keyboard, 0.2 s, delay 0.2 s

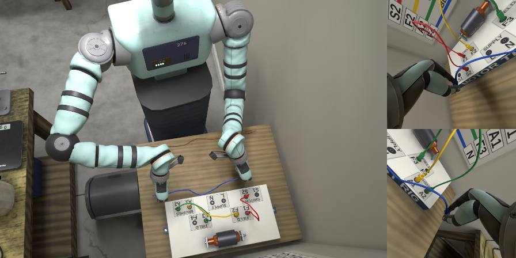R -103 1043 128, -22 98 0, 13 3 -99, 2, tips 13 29 104, 14 48 106, 5 38 52. L 209 1041 202, 20 97 10, -47 0 89, 1, tips 13 -30 105, 13 -50 106, 6 -38 53. Base. Camera 2032, 2 94 35, 100 -2 0

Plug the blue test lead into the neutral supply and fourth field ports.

R> d4 r7 s18 i2 q4 l7 x2 thumb 0 1 -1 index 0 -1 -1 L> a16 r7 s13 k4 j6 x1
